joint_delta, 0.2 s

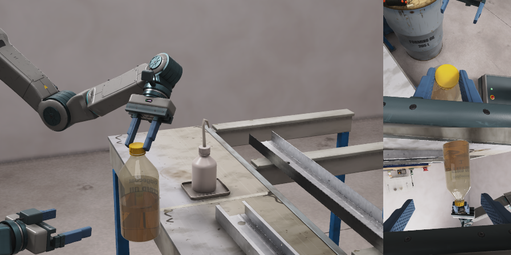R joints 31 9 69 86 -80 -78, 712 -132 1111, 26 95 -17, -96 27 0, 110. L joints 52 3 67 51 -110 111, 739 123 1207, 2 -70 -71, -100 -2 0, 38. Torso joints 943. Camera 1484 -1106 1771, -41 84 -34, 90 44 0

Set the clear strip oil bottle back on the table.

R499500502500500501500 L477572538555501527462
